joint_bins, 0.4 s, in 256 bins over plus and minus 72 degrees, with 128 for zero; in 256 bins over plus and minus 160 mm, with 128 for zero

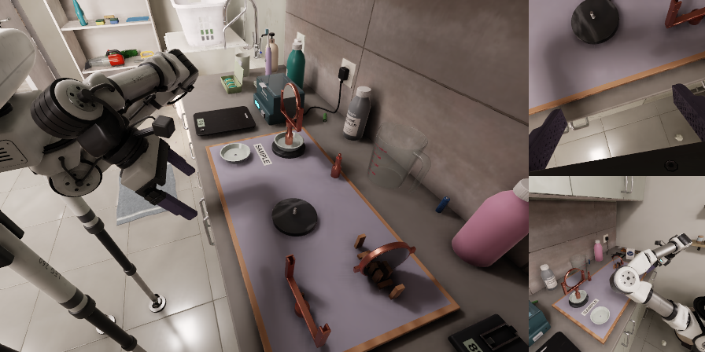R joints -20 115 53 129 78 111 -105, 506 -246 220, 54 -6 -84, -13 -99 -1, 110. Torso joints 684. Base. Camera 526 -625 572, 25 69 -67, 94 -35 -1

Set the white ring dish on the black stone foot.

93 118 127 141 138 115 149 255 129 128 128 128
